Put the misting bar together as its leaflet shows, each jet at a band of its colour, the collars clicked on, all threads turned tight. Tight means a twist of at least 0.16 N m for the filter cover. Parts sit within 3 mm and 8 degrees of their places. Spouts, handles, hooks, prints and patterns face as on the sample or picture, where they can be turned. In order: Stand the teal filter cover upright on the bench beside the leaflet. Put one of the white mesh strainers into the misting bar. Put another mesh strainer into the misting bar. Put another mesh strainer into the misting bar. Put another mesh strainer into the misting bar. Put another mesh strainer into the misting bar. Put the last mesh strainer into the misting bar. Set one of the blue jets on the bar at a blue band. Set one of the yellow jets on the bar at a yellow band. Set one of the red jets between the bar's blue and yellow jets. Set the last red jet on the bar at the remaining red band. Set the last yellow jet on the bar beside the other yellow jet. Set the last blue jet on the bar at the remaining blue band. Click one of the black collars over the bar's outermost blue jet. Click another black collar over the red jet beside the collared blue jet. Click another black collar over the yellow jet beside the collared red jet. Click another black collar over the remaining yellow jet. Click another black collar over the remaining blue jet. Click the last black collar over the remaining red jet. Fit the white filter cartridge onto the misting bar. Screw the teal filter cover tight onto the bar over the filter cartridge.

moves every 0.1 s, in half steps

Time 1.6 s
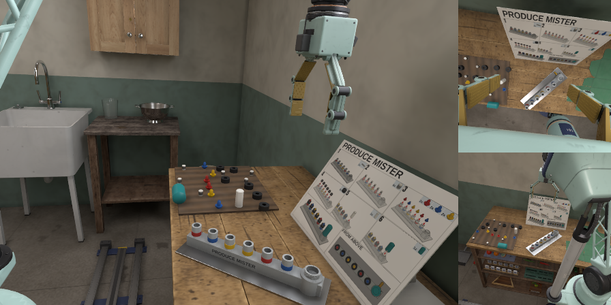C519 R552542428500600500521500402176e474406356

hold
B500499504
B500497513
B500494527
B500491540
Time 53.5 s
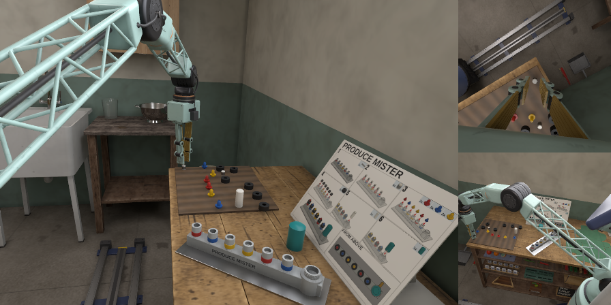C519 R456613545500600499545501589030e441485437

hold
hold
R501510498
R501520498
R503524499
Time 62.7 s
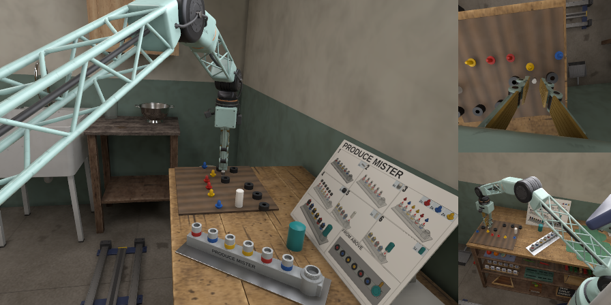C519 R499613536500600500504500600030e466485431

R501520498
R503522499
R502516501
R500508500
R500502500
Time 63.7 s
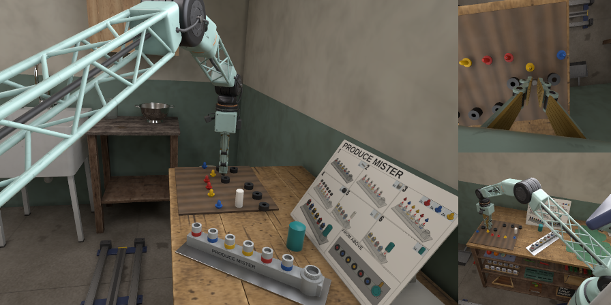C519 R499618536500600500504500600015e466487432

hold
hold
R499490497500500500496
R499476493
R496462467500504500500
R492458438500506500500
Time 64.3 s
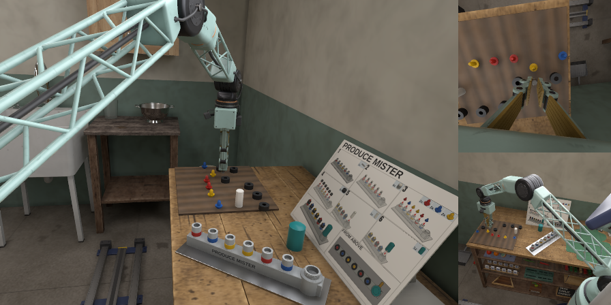C519 R498613531500600500506499600015e465481430

R487458413500508500500
R486462402497510501500
R485472395495512502500
R485476395495512502500
R485480395495512502500
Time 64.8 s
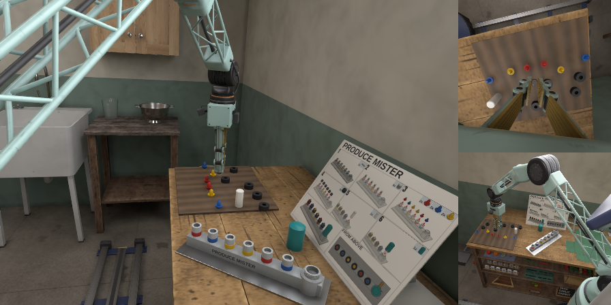C519 R495604504501600503516497599015e463454413

R485484393495512502500
R485486393495512502500
R484486392495510502500
R485488393495510502500
R485490393495512502500
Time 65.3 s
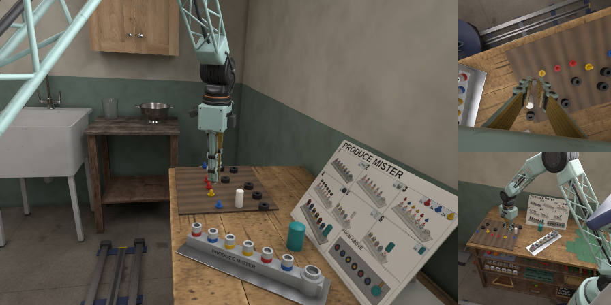C519 R491601476501600503526497597015e461435396

R485492393494512504500
R484492392495512502500
R485494393495512502500
R484496392495510502500
R485498393495510502500
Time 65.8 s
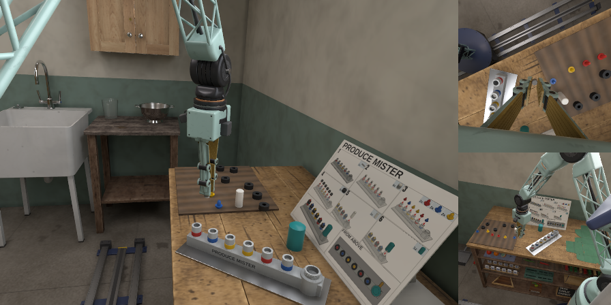C519 R487599447501600503536497593015e459422381

R485500395495512502500
R486502400495512502500
R487506407495510502500
R490508424496506500500
R491508440496504500500
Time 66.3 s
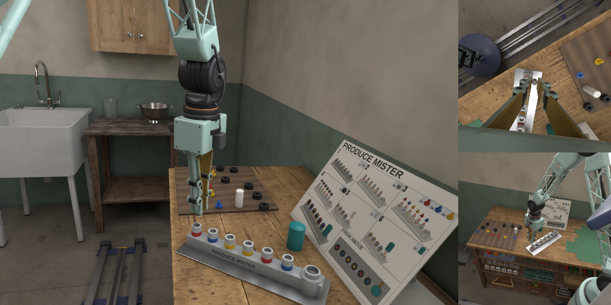C519 R484600423501600502544498590015e458414369

R495508460
R498508477
hold
R500502500
hold
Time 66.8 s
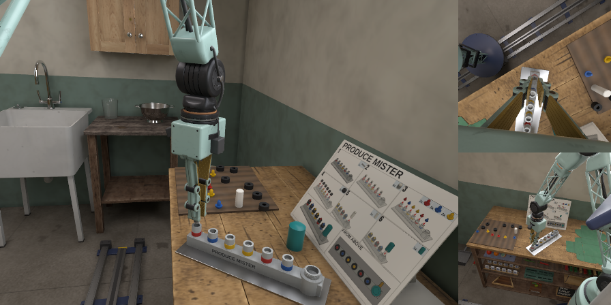C519 R484601418500600500544500590015e459413367

R500500500
hold
R500506500
R500512500
R500518500
R500518500
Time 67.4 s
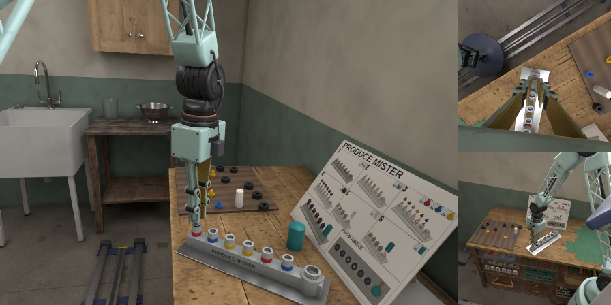C519 R484604418500600500544500590015e460414369

R500518500
R500516500500500500510
R500510500500500500508
hold
hold
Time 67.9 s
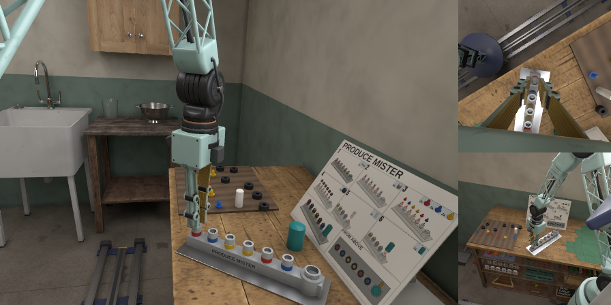C519 R484607418500600500544500590023e461416372

hold
hold
R501490503
R503482512500500500505
R510484538
R519494567
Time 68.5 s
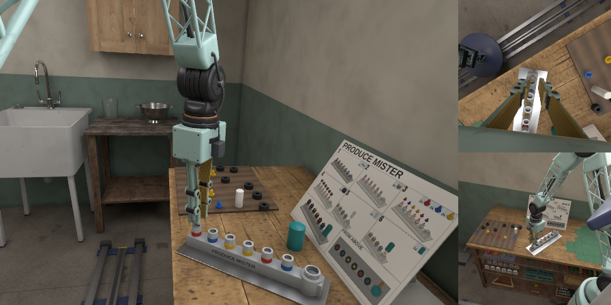C519 R484604422500600501544499590023e460416371

R526504588
R530508599
R531514606
R531518606
R529520601
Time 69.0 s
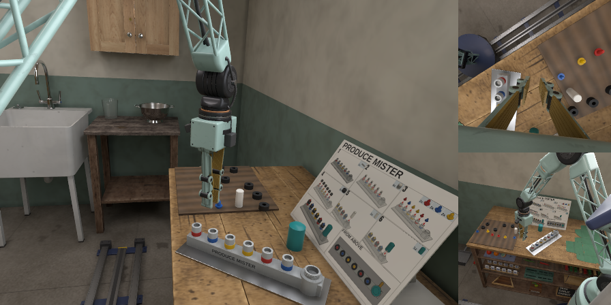C519 R492606448499600498544502590028e464426385

R526522593
R522518578
R518514560
R512510539
R507508523
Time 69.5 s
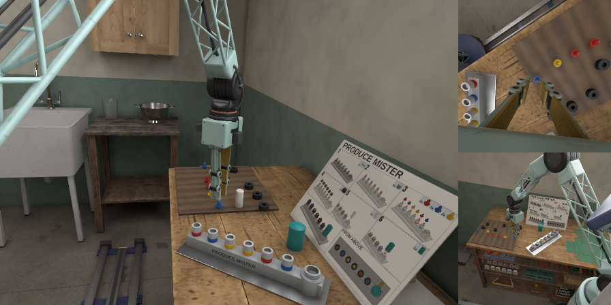C519 R497611466500600498544502590028e467437396

R504504511
hold
hold
hold
R501508498
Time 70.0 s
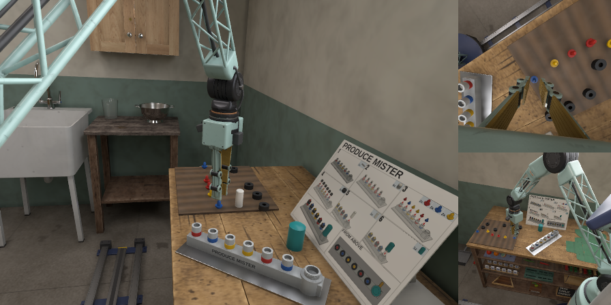C519 R497611468500600500544500590028e467437397

R501518498
R501528498
R499530497
R498524499
R500514500
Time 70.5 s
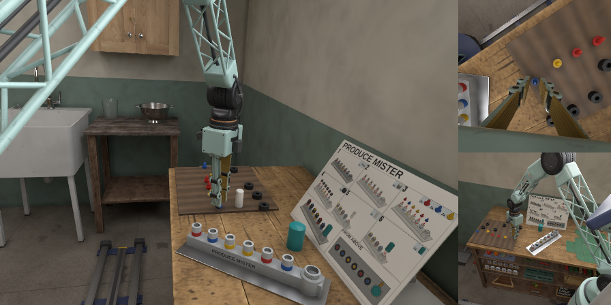C519 R497617467500600500544500590028e468441400

hold
hold
R500500500500500500481
hold
R500502500
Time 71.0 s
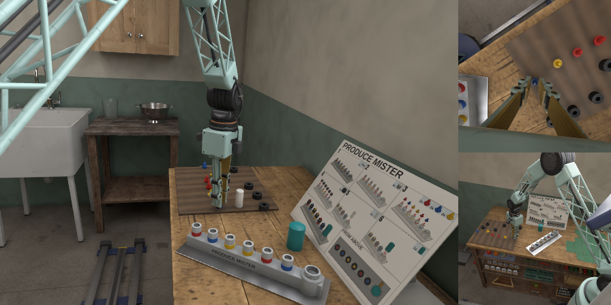C519 R497618467500600500544500590015e468441400

hold
R500502500500500500497
hold
R500500500500500500497
R500500500500500500497
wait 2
R501492498
R505480489
R518470467
